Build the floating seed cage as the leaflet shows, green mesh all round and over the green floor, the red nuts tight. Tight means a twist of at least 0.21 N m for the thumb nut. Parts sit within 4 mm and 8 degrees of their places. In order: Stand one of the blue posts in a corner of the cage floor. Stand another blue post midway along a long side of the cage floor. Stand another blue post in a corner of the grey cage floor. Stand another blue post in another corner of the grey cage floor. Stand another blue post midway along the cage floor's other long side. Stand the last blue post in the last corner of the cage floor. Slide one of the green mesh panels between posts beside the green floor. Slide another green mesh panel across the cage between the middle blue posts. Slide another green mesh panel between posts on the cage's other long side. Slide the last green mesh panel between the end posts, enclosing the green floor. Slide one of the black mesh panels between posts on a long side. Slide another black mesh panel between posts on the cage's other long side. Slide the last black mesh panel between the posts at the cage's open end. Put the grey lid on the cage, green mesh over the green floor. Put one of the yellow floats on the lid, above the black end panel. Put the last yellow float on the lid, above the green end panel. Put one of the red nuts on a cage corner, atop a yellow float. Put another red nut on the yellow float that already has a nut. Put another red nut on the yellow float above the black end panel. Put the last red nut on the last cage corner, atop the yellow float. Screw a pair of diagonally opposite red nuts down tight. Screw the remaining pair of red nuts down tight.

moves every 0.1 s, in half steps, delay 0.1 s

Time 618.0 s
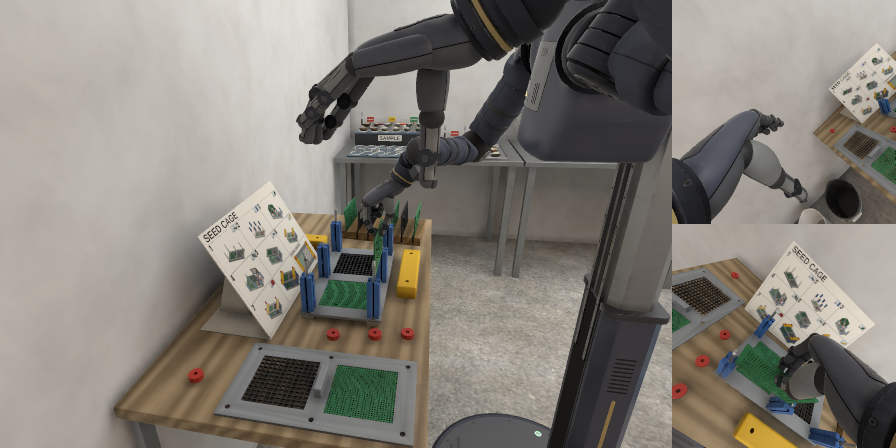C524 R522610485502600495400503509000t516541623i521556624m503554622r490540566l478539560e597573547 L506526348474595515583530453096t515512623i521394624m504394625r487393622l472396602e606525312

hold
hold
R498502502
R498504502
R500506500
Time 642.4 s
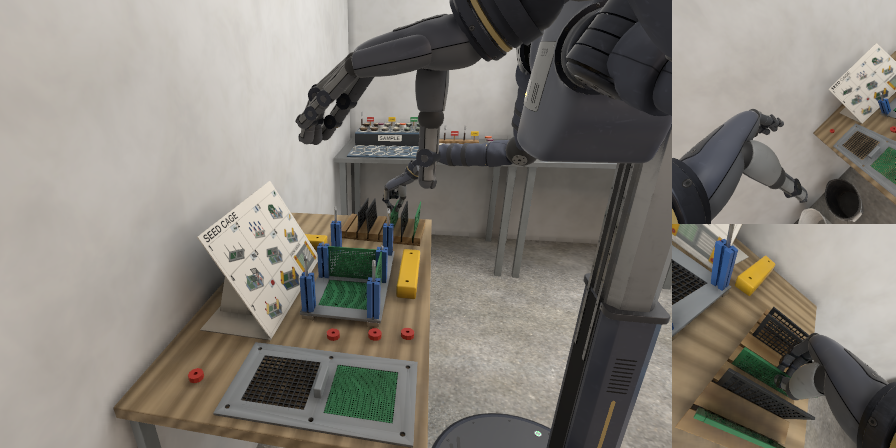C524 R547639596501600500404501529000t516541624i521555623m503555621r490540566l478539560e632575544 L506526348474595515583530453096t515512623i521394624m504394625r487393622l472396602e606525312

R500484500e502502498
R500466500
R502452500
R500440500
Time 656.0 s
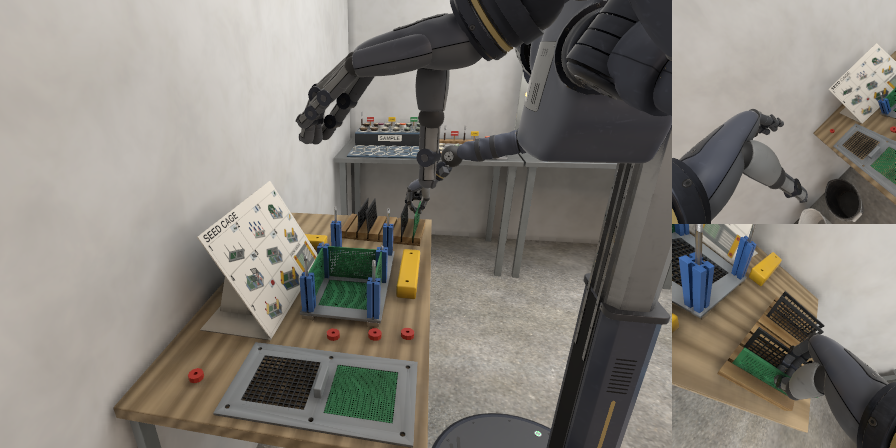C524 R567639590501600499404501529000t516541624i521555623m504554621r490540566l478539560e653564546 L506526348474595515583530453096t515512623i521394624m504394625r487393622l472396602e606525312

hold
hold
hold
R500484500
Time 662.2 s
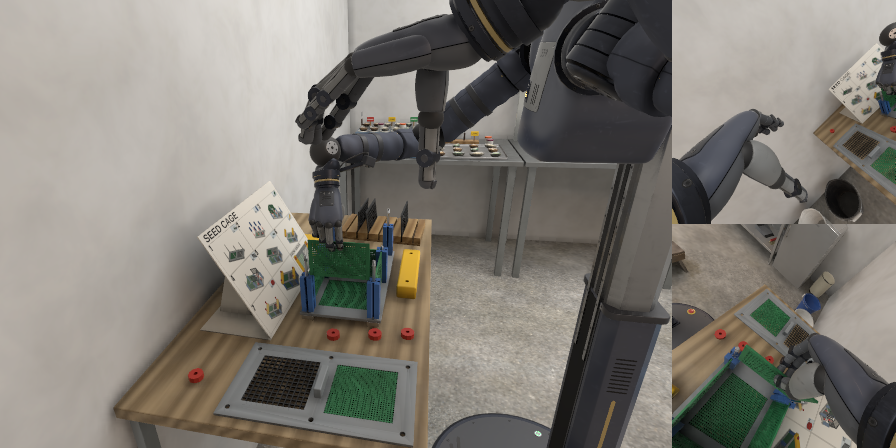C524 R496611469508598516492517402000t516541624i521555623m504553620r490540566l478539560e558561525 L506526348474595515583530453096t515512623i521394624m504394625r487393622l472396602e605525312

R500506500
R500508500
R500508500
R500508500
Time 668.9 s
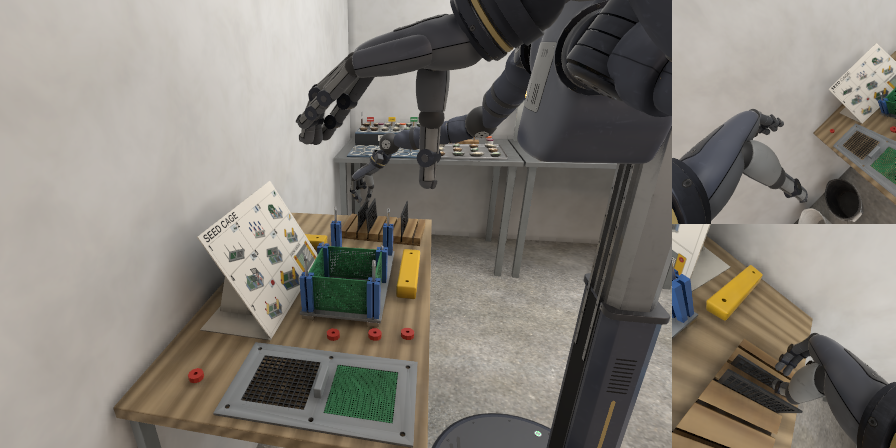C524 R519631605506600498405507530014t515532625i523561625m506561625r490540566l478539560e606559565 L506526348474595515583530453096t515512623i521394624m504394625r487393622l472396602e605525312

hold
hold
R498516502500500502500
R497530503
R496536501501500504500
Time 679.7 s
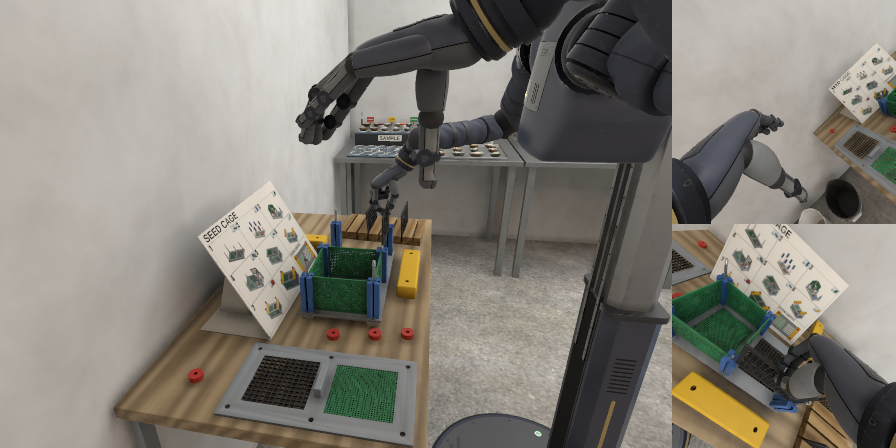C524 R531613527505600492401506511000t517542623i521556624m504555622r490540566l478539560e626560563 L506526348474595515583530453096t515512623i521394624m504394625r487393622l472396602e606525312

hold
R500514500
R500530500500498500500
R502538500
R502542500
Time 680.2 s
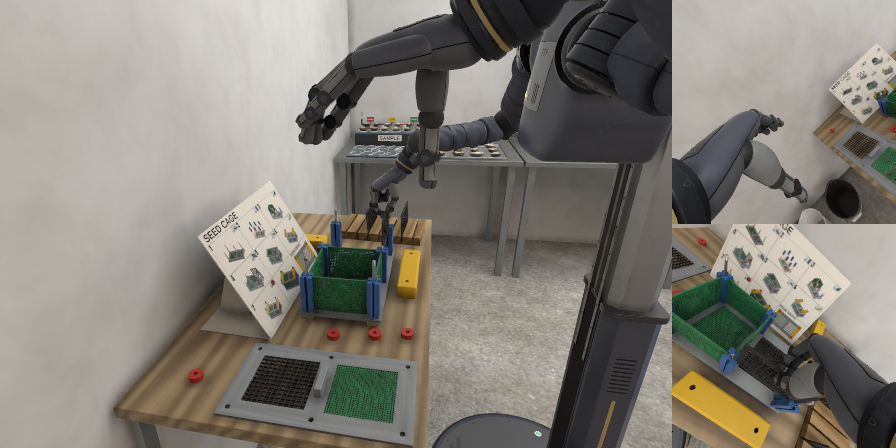C524 R531616527505600492401506510000t517542623i521556624m504555622r490540566l478539560e626561563 L506526348474595515583530453096t515512623i521394624m504394625r487393622l472396602e606525312

R502544498
R500542500
R500542500
R500542500
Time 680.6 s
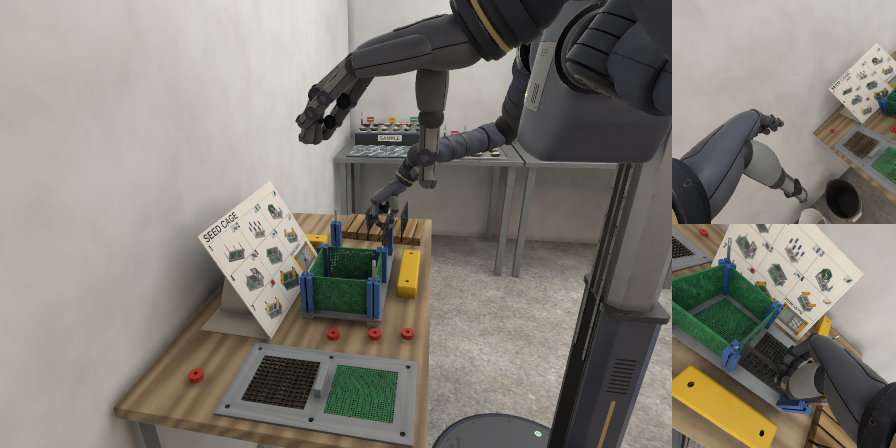C524 R531626527505600492401506510000t517542623i521556624m504555622r490540566l478539560e627564560 L506526348474595515583530453096t515512623i521394624m504394625r487393622l472396602e606525312

R500540500
R500534500
R500524500
R500514500
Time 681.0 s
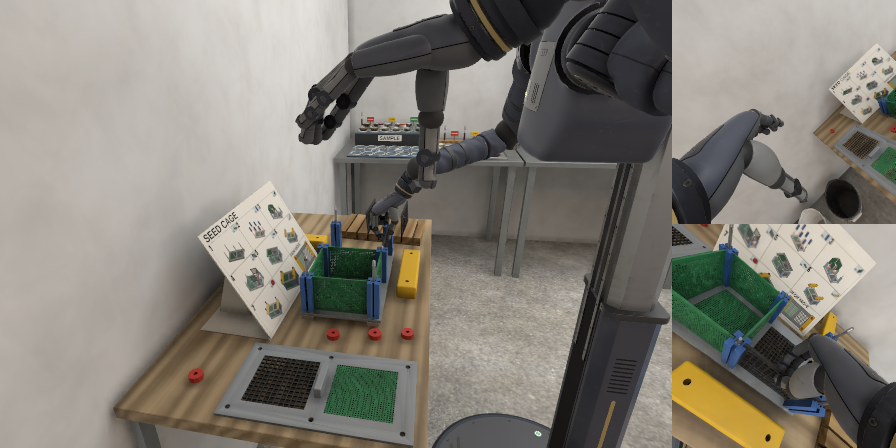C524 R531635527506600492401506510000t517542623i521556624m504555622r490540566l478539560e626567556 L506526348474595515583530453096t515512623i521394624m504394625r487393622l472396602e606525312

R500506500
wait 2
Rt501508497i500495498m500496498
Rt499500500i500499500m500499500
R500498502t500498500i500501500m500502500
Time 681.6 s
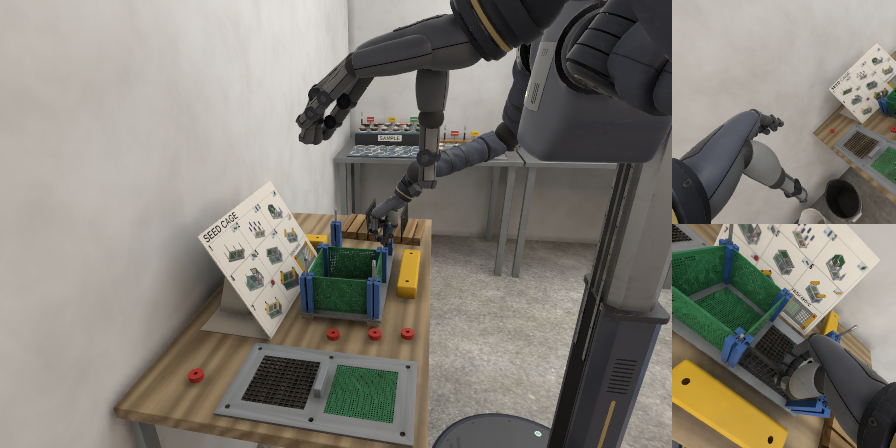C524 R531636527505600492401506510000t517542624i521557624m504555622r490540566l478539560e626568556 L506526348474595515583530453096t515512623i521394624m504394625r487393622l472396602e606525312

R500494502t500498500i500503500m500503500
R500482500
R500466500m500501500
R499440504t500495500m501500501
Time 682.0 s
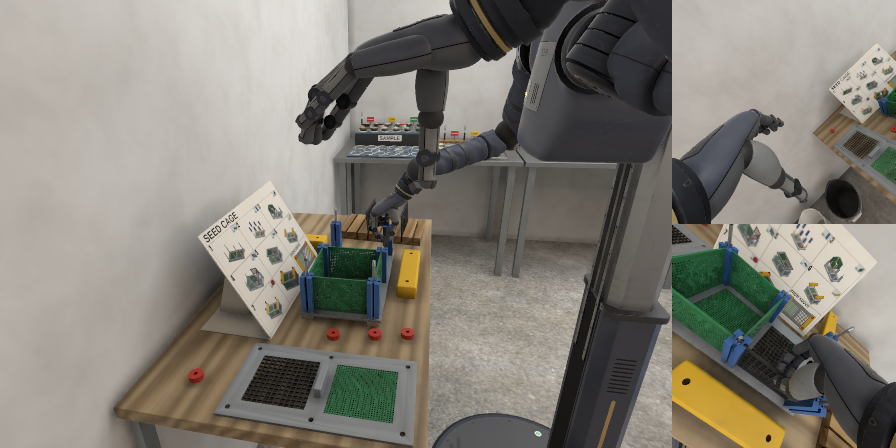C524 R531634527505600492401506510004t517539624i521559624m504558623r490540566l478539560e626567556 L506526348474595515583530453096t515512623i521394624m504394625r487393622l472396602e606525312

R499416513t499494501i501500501m501502502
R497408531502504498500i502501501m502502502
R496414554501506496500t499497500m501502501
R495430577501506496500m501502501
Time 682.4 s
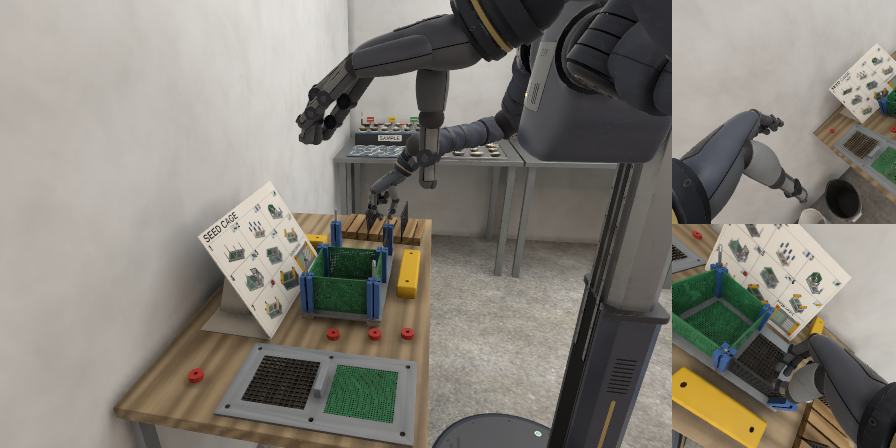C524 R531616532506600493401507512011t516534625i523560625m506559625r490540566l478539560e626560563 L506526348474595515583530453096t515512623i521394624m504394625r487393622l472396602e606525312

R492448592502506498500
R492466602502506498500
R492478602502506498500
R492488590502506498500
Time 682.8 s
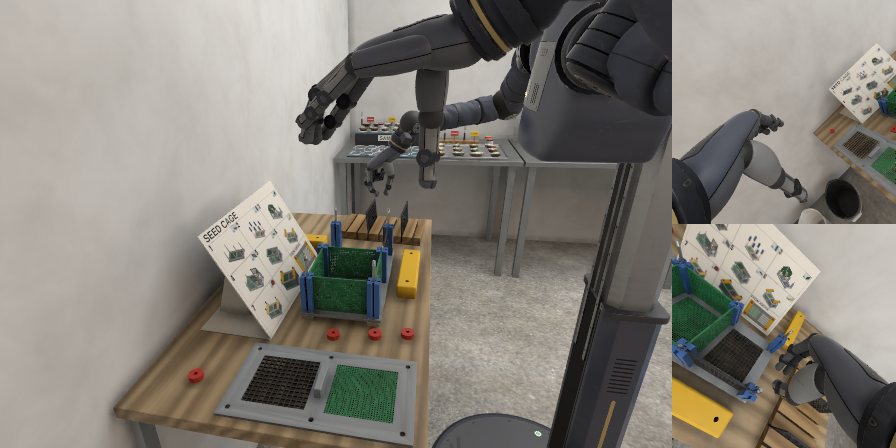C524 R529606553508599494402509516013t515533624i523561625m506561625r490540566l478539560e627547572 L506526348474595515583530453096t515512623i521394624m504394625r487393622l472396602e606525312

R495496575502506498500
R495500561502504498500
R496500556502504498500
R496506571503504497500
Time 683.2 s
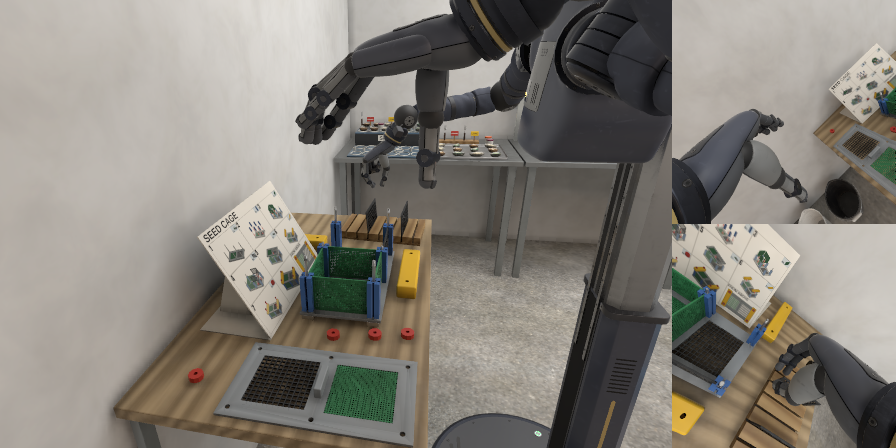C524 R528605569510599494403511520013t515533624i523561625m506561625r490540566l478539560e626541575 L506526348474595515583530453096t515512623i521394624m504394625r487393622l472396602e606525312

R494512590503506497500
R492524598502506498500
R492536598502506498500
R494554590503508497500
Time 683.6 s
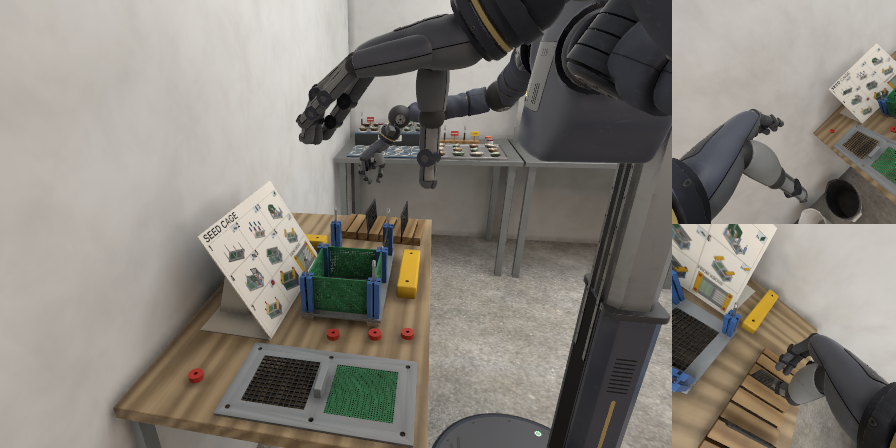C524 R527609588512599495404513524013t515532624i523561625m506561625r490540566l478539560e623541576 L506526348474595515583530453096t515512623i521394624m504394625r487393622l472396602e606525312

R495570575503508497500
R497582550
R498582527502502500500
R499564513
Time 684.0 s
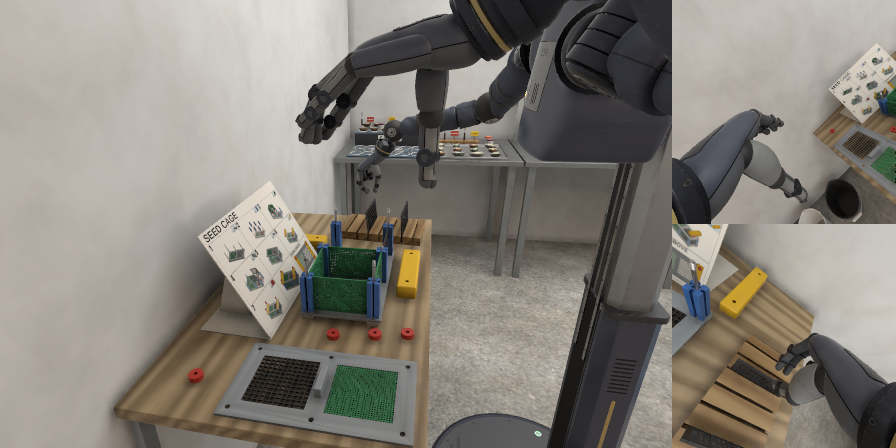C524 R526624602513599495405514528013t515533624i523561625m506561625r490540566l478539560e615549572 L506526348474595515583530453096t515512623i521394624m504394625r487393622l472396602e606525312

R501540504
R502518500
hold
hold
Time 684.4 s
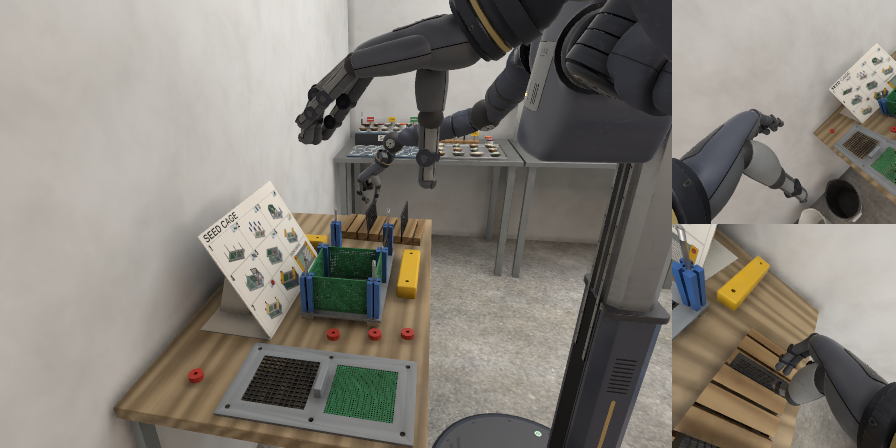C524 R526632603513599496405514529013t515532624i523561625m506561625r490540566l478539560e611554568 L506526348474595515583530453096t515512623i521394624m504394625r487393622l472396602e606525312

hold
hold
R498514500500500498500
R500530500
R500536498500500498500
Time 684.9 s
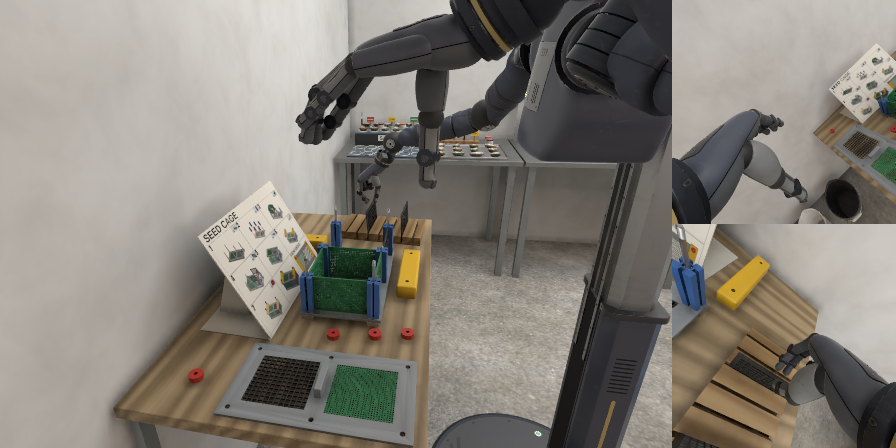C524 R526633604514599496405514529013t515532624i523561625m506561625r490540566l478539560e610555568 L506526348474595515583530453096t515512623i521394624m504394625r487393622l472396602e606525312

R500532500499500496500
R500518500
hold
hold
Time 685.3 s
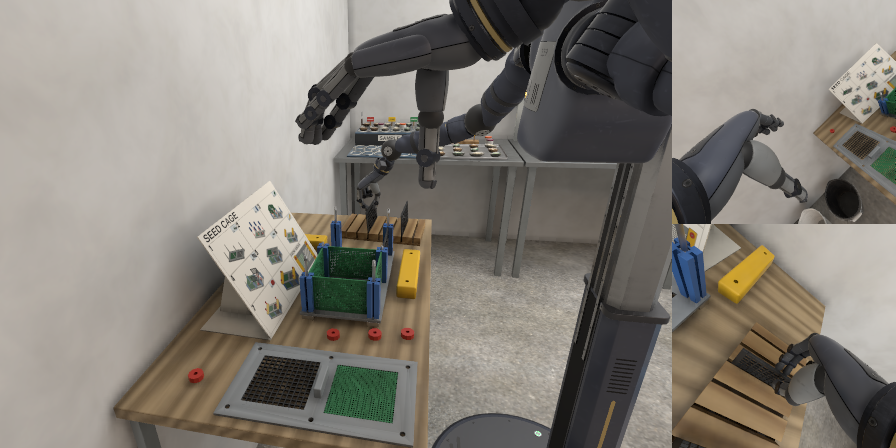C524 R526639603516599495406516529013t515532624i523561625m506561625r490540566l478539560e606557566 L506526348474595515583530453096t515512623i521394624m504394625r487393622l472396602e606525312

hold
R500500500
Rt501512498i498491497m498492496
hold
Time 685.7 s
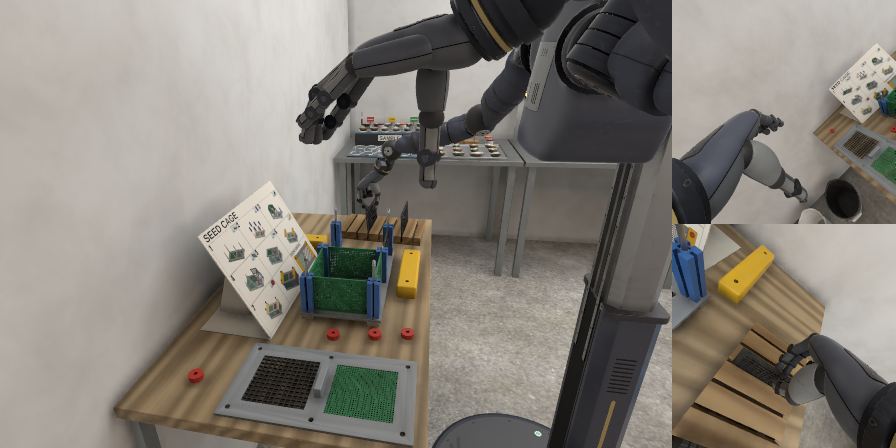C524 R526639603516599495406516529013t515532624i523561625m506561625r490540566l478539560e606557566 L506526348474595515583530453096t515512623i521394624m504394625r487393622l472396602e606525312

Rt501512498i498491497m499492496
Rt502513496i499492496m500492495
Rt502515495i499492496
Rt502517494i499492496
Ri499492496
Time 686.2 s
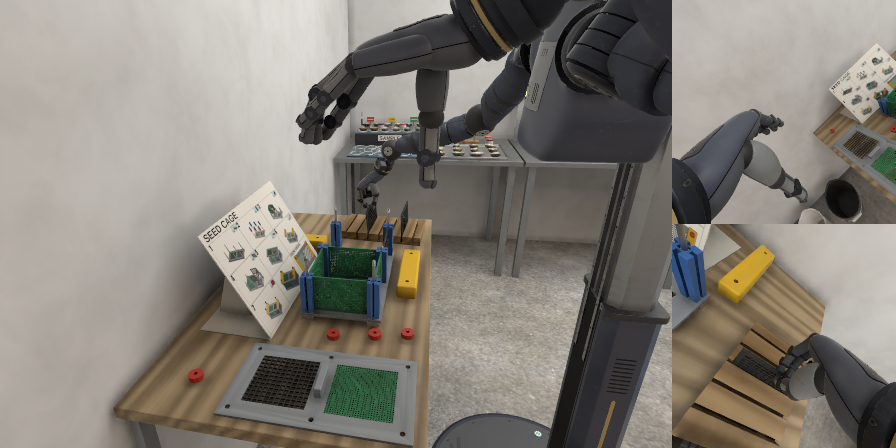C524 R526639603516599495406516529000t516540624i521554623m504554621r490540566l478539560e606557566 L506526348474595515583530453096t515512623i521394624m504394625r487393622l472396602e606525312

Rt502516494
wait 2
R500486500
R500468500
R500454502
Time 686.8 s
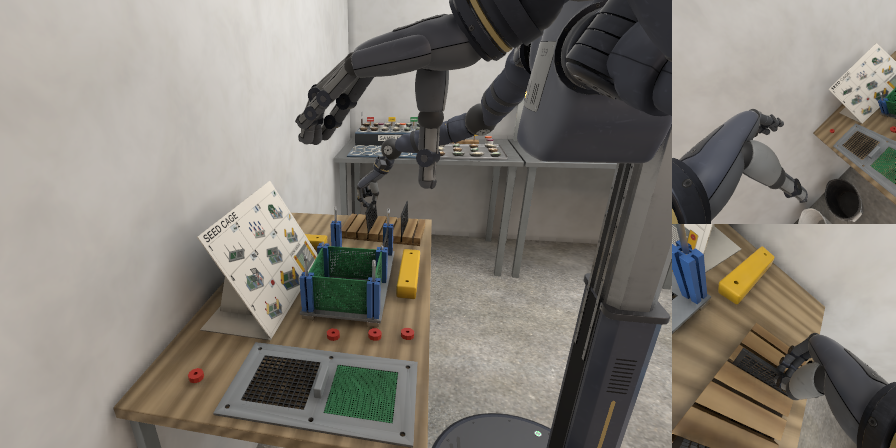C524 R526637603516599495406516529000t516540624i521554622m504554621r490540566l478539560e607557566 L506526348474595515583530453096t515512623i521394624m504394625r487393622l472396602e606525312

R500444500
R500426500
R502410500
R500400500
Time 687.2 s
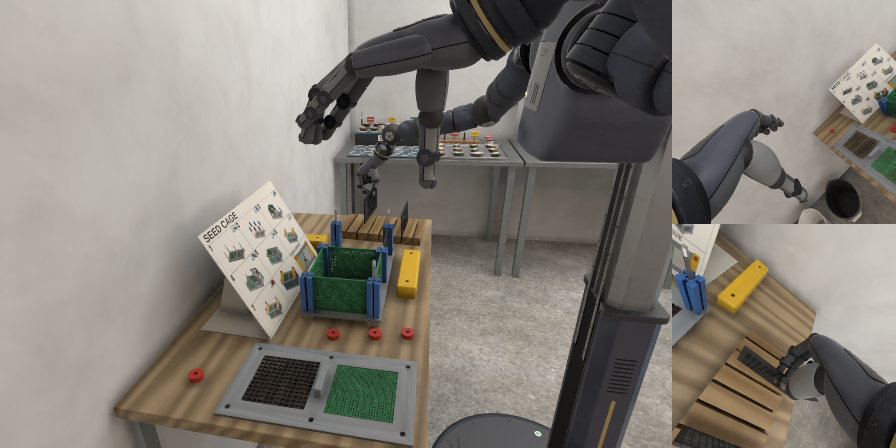C524 R526623603516599495406516529000t516540624i521555623m504553621r490540566l478539560e612552570 L506526348474595515583530453096t515512623i521394624m504394625r487393622l472396602e606525312

R499398496e519448529
R493398489498498500500e514448526
R489402478498496500500
R478412458498496500500
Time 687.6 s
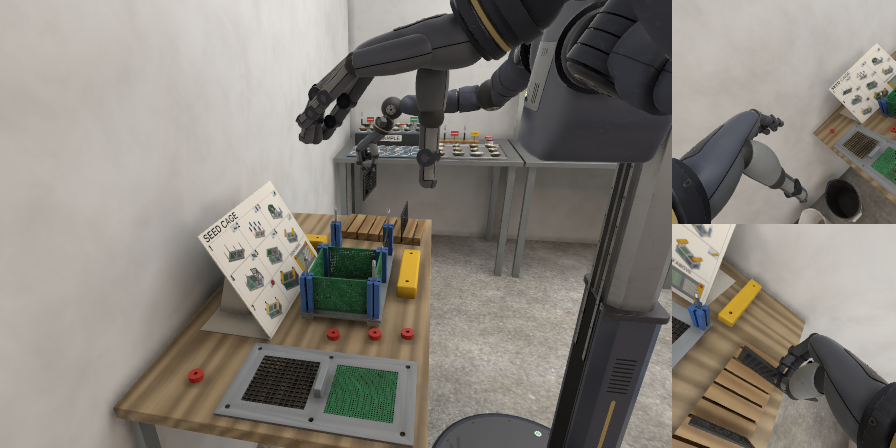C524 R525601602515599495405516528000t516540624i521555623m504553621r490540566l478539560e617541576 L506526348474595515583530453096t515512623i521394624m504394625r487393622l472396602e606525312

R466426440498494502500
R458446425498492502500
R454462416497492503500
R451476413497492503500
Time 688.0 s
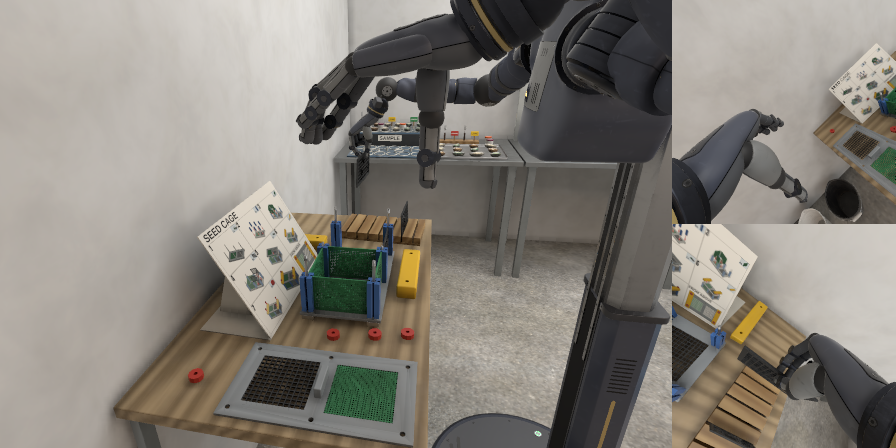C524 R517586588514599495404515523000t516540624i521555623m504553621r490540566l478539560e614537578 L506526348474595515583530453096t515512623i521394624m504394625r487393622l472396602e606525312

R451484411498492502500
R451492409498494502500
R448498407497494503500
R450500407497492503500
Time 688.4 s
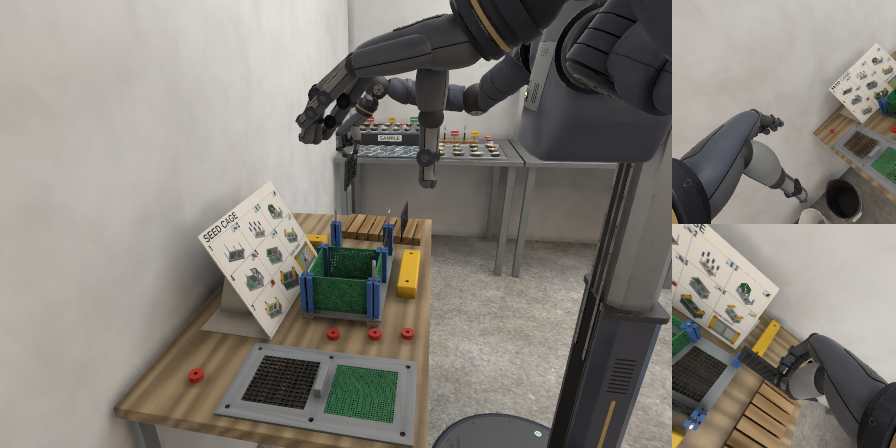C524 R506583568512599494403513518000t516540624i521555623m504553621r490540566l478539560e605543574 L506526348474595515583530453096t515512623i521394624m504394625r487393622l472396602e606525312

R451500409498492502500
R451500409498492502500
R451504413498494502500
R458516423498496502500
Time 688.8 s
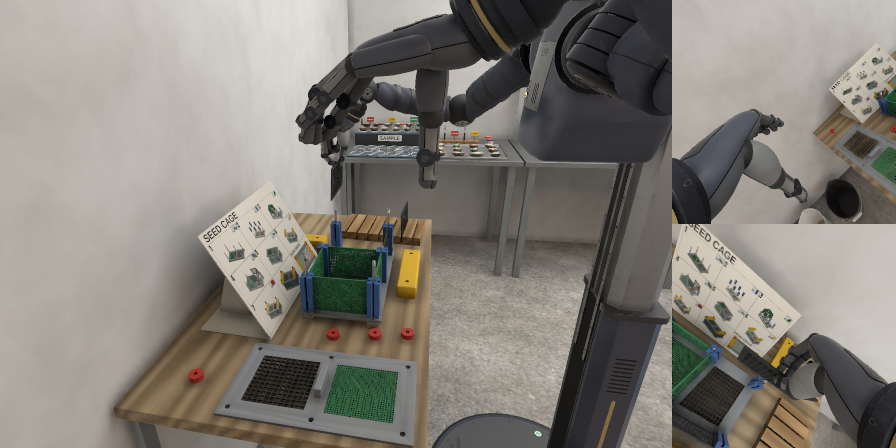C524 R495583548511599493401512512000t516540624i521555623m504553621r490540566l478539560e592550567 L506526348474595515583530453096t515512623i521394624m504394625r487393622l472396602e606525312

R467532438498496502500
R481554463
R493570485
R500580498
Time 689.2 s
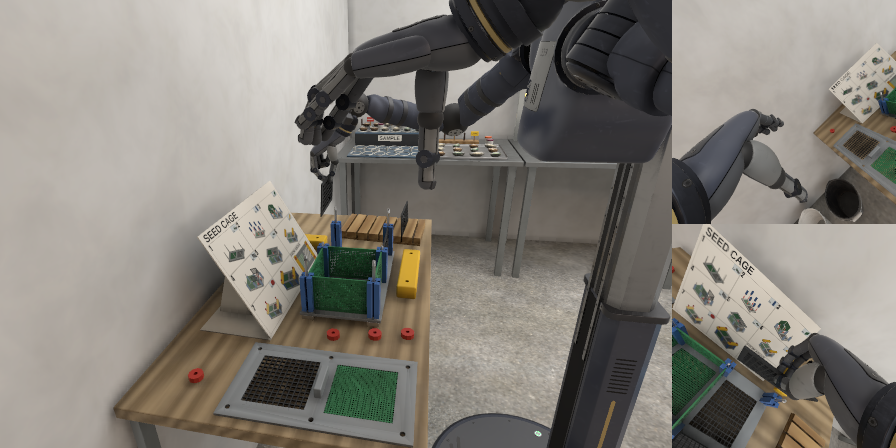C524 R489592536510599493401511510000t516540624i521555623m504553621r490540566l478539560e584555560 L506526347474595515583530453096t515512623i521394624m504394625r487393622l472396602e606525312

R500578502
R502560502
R500538500
R500516498
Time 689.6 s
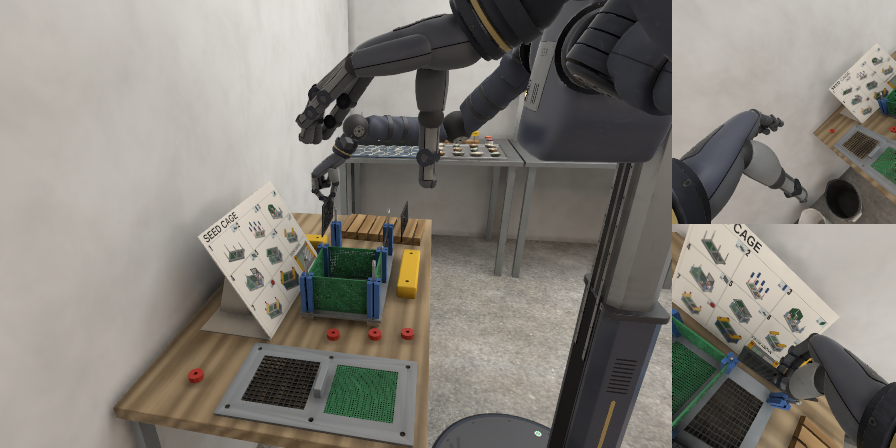C524 R489607536510599493401511510000t516540624i521555623m504553621r490540566l478539560e586560557 L506526348474595515583530453096t515512623i521394624m504394625r487393622l472396602e606525312

R500504500
hold
hold
hold
hold
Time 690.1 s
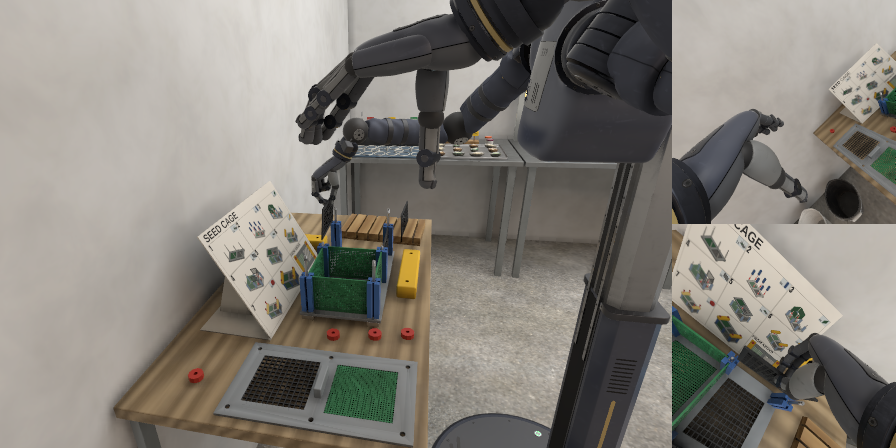C524 R489608536510599493401510510000t516540624i521555623m504553621r490540566l478539560e586561556 L506526348474595515583530453096t515512623i521394624m504394625r487393622l472396602e606525312

hold
R502498500
hold
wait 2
R500508500500502490500
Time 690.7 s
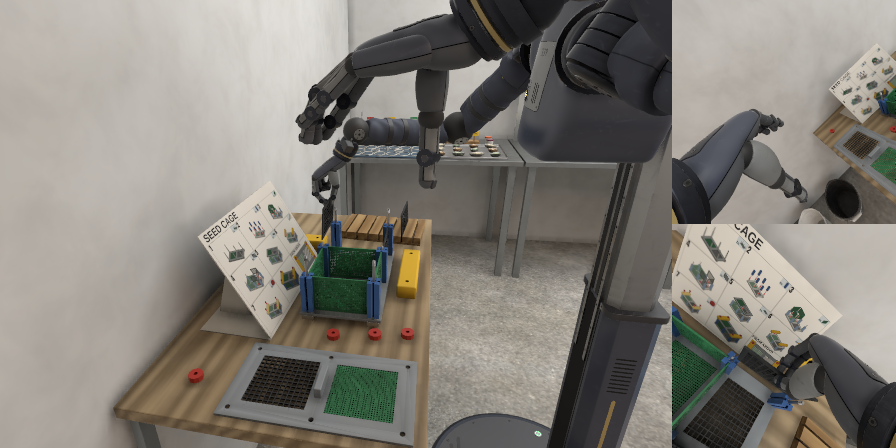C524 R489608536510599493401510510000t516540624i521555623m504553621r490540566l478539560e587561556 L506526348474595515583530453096t515512623i521394624m504394625r487393622l472396602e606525312

R500514500498504484500
R498510498
R500504498499500496500
hold
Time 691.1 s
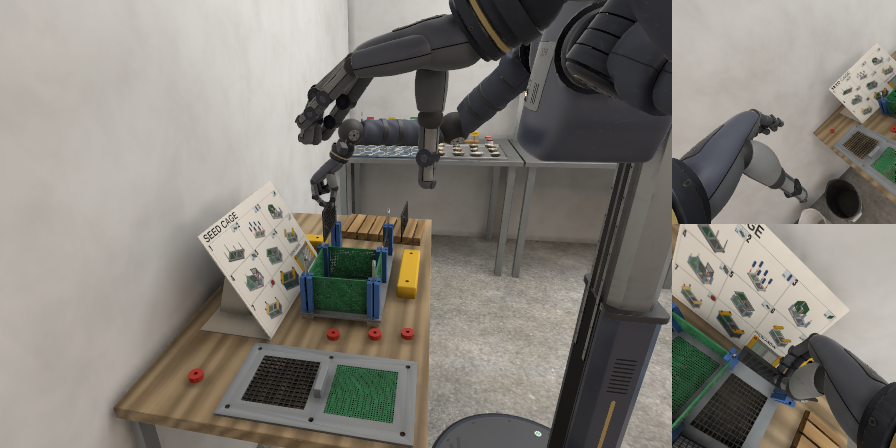C524 R489610536517598492402518511000t516540624i521555623m504553621r490540566l478539560e584561555 L506526348474595515583530453096t515512623i521394624m504394625r487393622l472396602e606525312

hold
hold
hold
hold
hold
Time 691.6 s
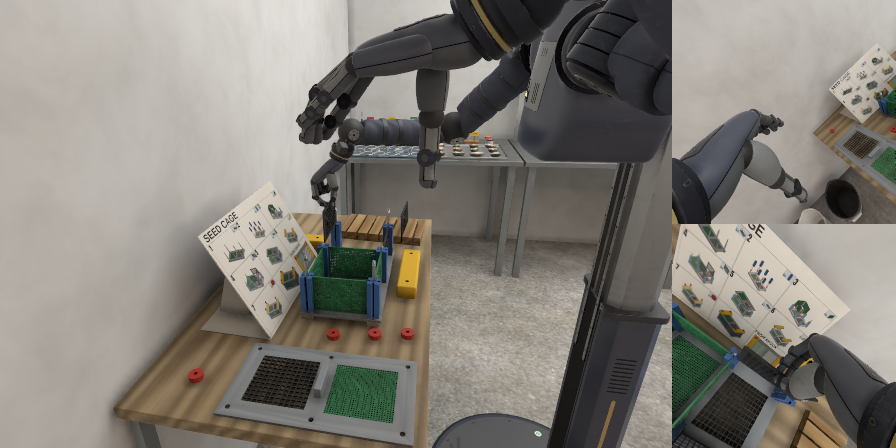C524 R489610536517598492402518511000t516540624i521555623m504553621r490540566l478539560e583561555 L506526348474595515583530453096t515512623i521394624m504394625r487393622l472396602e606525312

hold
R500500502
R498500502
R498502502
R498506500
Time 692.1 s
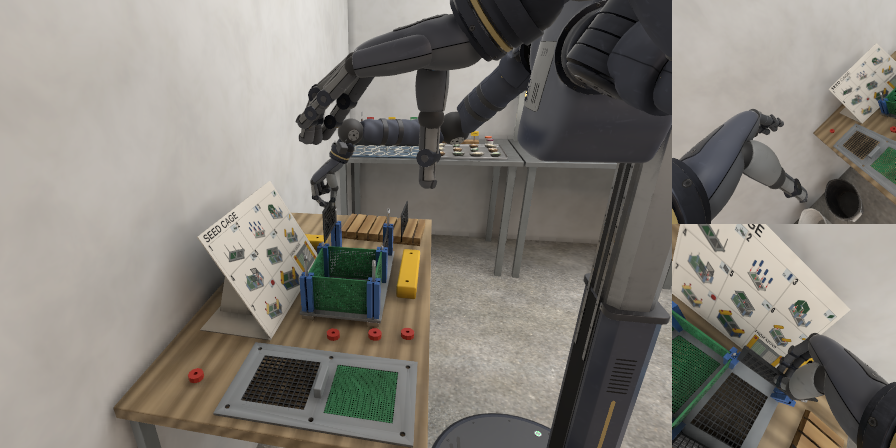C524 R489610536517598492402518511000t516540624i521555623m504553621r490540566l478539560e583561555 L506526348474595515583530453096t515512623i521394624m504394625r487393622l472396602e606525312

R500510500
R502510500
R502508500
R500508500
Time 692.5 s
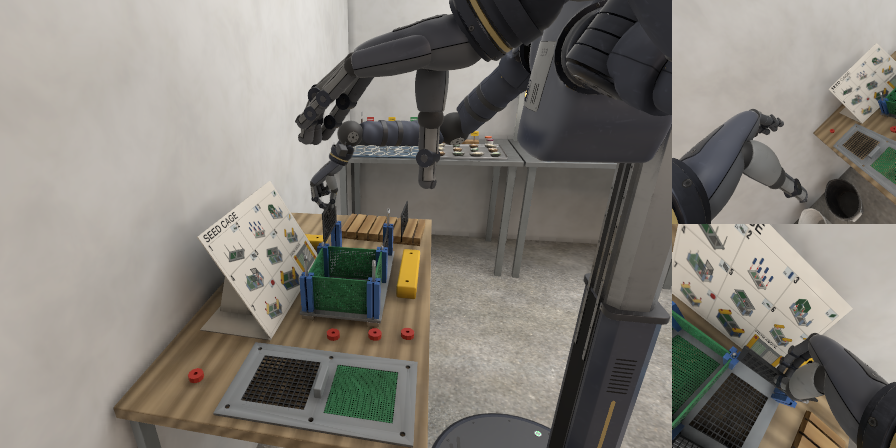C524 R489612536517598492402518511000t516540624i521555623m504553621r490540566l478539560e583561554 L506526348474595515583530453096t515512623i521394624m504394625r487393622l472396602e606525312

hold
hold
hold
R500514500
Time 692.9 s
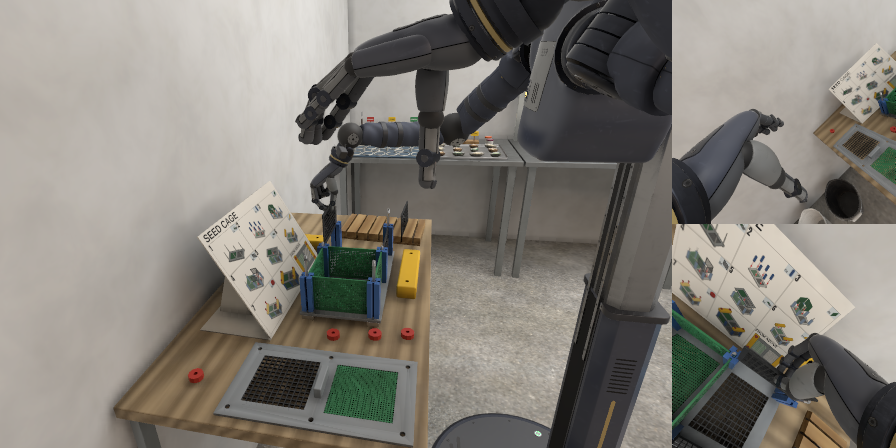C524 R489613536517598492402518511000t516540624i521555623m504553621r490540566l478539560e583561554 L506526348474595515583530453096t515512623i521394624m504394625r487393622l472396602e606525312

R500528500
R502538498
R502542500
R500544500
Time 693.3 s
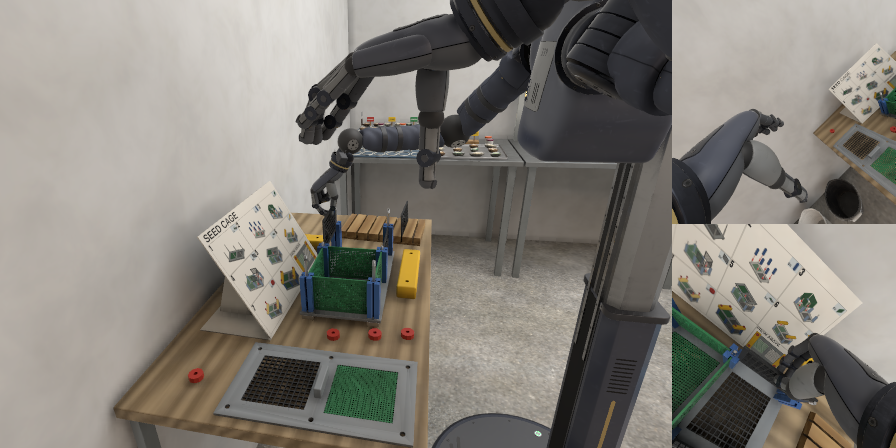C524 R489618536517598492402518511000t516540624i521555623m504553621r490540566l478539560e583563552 L506526348474595515583530453096t515512623i521394624m504394625r487393622l472396602e606525312

R500542500
R500542500
R500542500
R502540500
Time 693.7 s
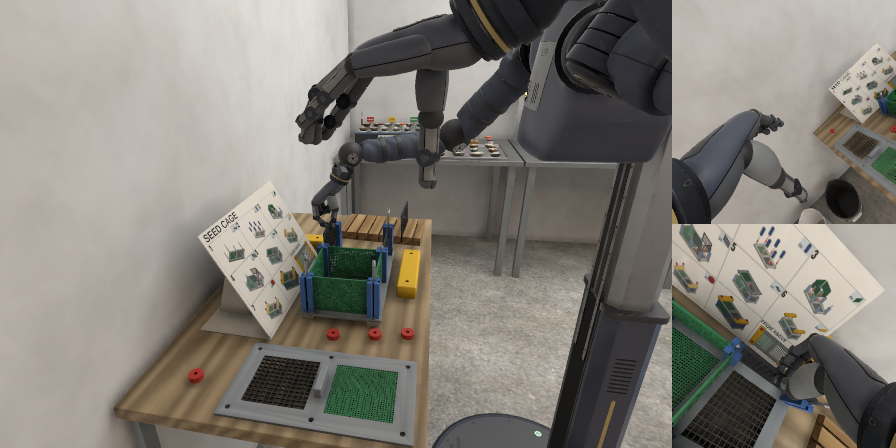C524 R489628536517598492402518511000t516540624i521555623m504553621r490540566l478539560e583565549 L506526348474595515583530453096t515512623i521394624m504394625r487393622l472396602e606525312

R502534500
R500524500
R500514500
R500506500
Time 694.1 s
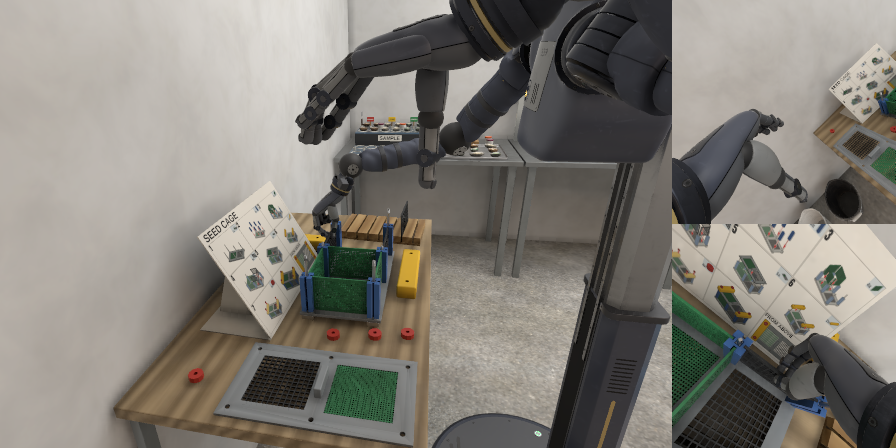C524 R489635536518598492402518511000t516540624i521555623m504553621r490540566l478539560e582567547 L506526348474595515583530453096t515512623i521394624m504394625r487393622l472396602e606525312

hold
R500500500502500500500
hold
hold
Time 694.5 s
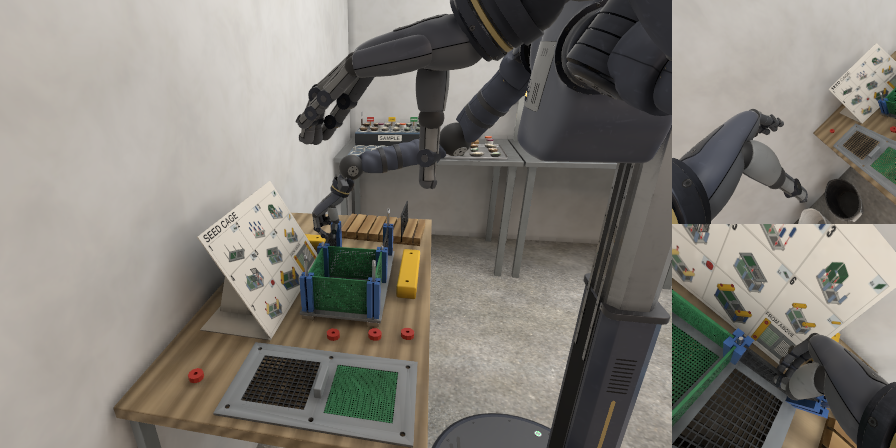C524 R489636536517598492402518511000t516540624i521555622m504553621r490540566l478539560e582567546 L506526348474595515583530453096t515512623i521394624m504394625r487393622l472396602e606525312

Rt501512496i500494498m500496498
R500498500t500504499i500498499m500498499
Rt500499500i500501500m500501500
R500494500t500498500i500502500m500502500
R502478502e504490516
R508460506
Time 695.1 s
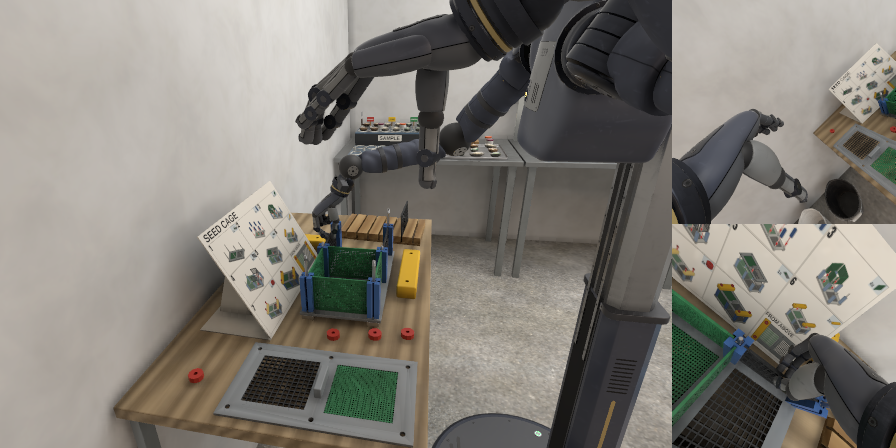C524 R489636536518598493402518511002t516538624i521556623m503555621r490540566l478539560e582567547 L506526348474595515583530453096t515512623i521394624m504394625r487393622l472396602e606525312

R521438520500502500500
R538426532500504502500t500496500i501502501m501501502
R556432549502506502500t499495500i501502502m502503503
R571448560502506502500i502502502m502504503
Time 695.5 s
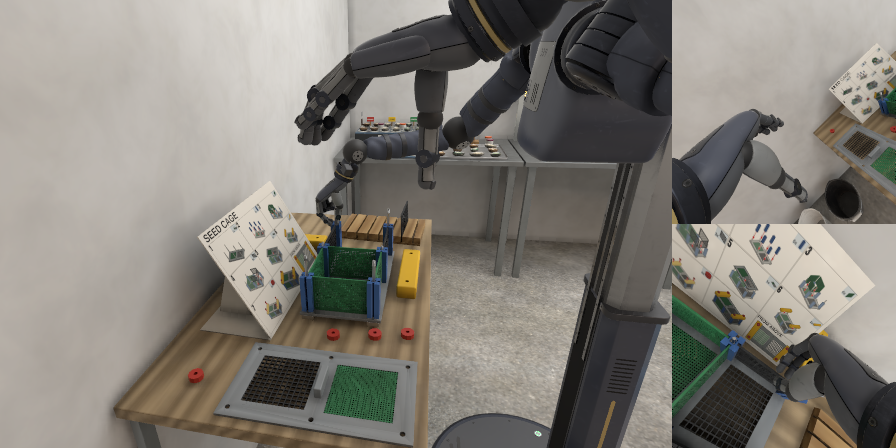C524 R493623540516598493402517513004t516537624i521557623m504556622r490540566l478539560e588563555 L506526348474595515583530453096t515512623i521394624m504394625r487393622l472396602e606525312

R579466568500506502500i501502501m502504502
R582482572500506502500
R582492572502506502500i501501500
R582496572502506502500
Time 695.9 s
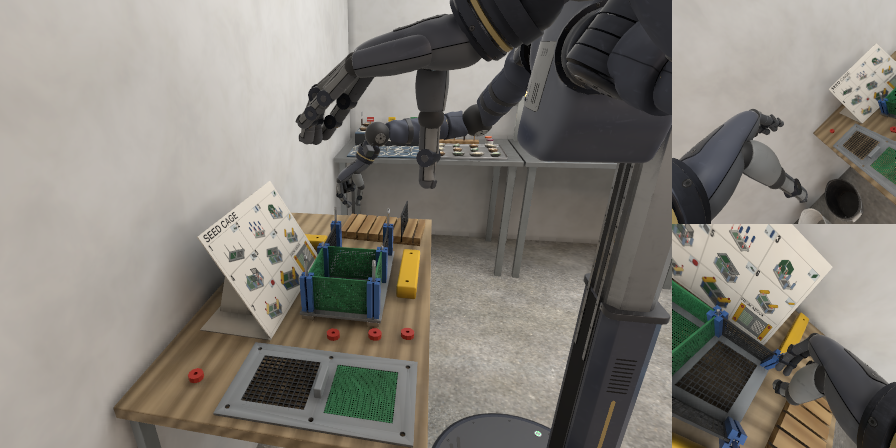C524 R510615554514599494403515518012t515533624i523560625m506560625r490540566l478539560e606556567 L506526348474595515583530453096t515512623i521394624m504394625r487393622l472396602e606525312

R582500572502506502500m500501500
R584502571502506502500i500501500
R584504571502506502500
R582508574502506502500
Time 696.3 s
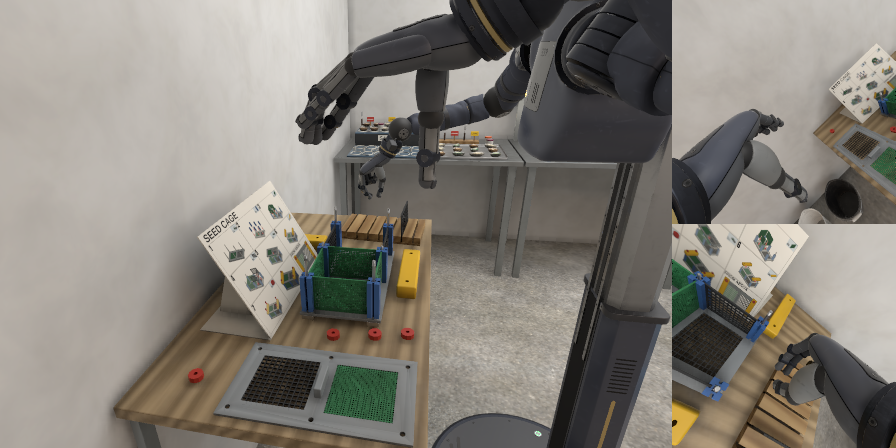C524 R528615570512599495403513523013t515533624i524561625m506561625r490540566l478539560e623543575 L506526348474595515583530453096t515512623i521394624m504394625r487393622l472396602e606525312

R582516572500506502500
R579526568502506502500
R571542562502506502500
R561556554
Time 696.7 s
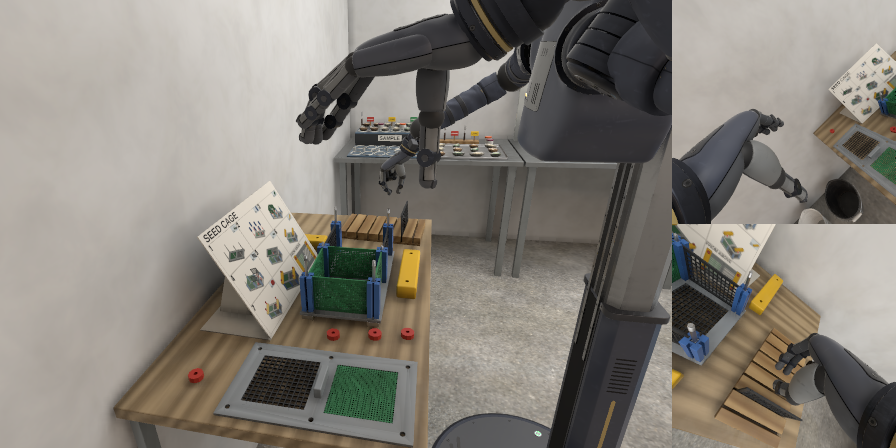C524 R546618586511599496404511527013t515533624i524561625m506561625r490540566l478539560e633525580 L506526348474595515583530453096t515512623i521394624m504394625r487393622l472396602e606525312

R541560536502502500500
R519552518502502500500
R505532505
hold
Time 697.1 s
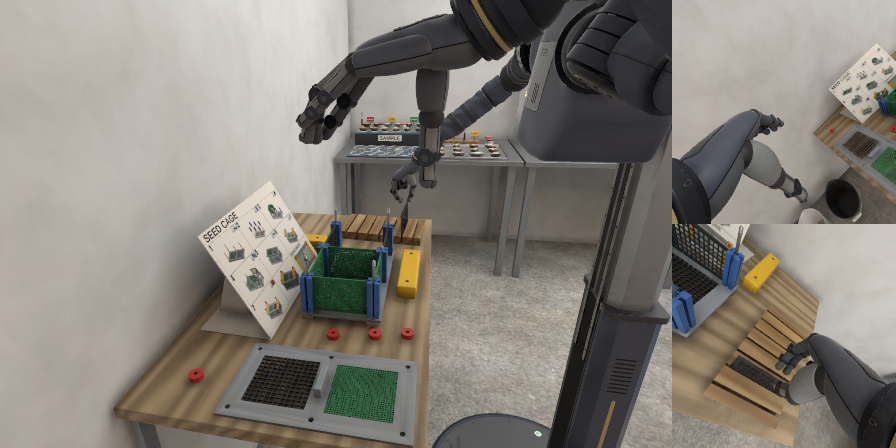C524 R555630594510599497405510529013t515533624i524561625m506561625r490540566l478539560e634528579 L506526348474595515583530453096t515512623i521394624m504394625r487393622l472396602e606525312

hold
hold
hold
hold
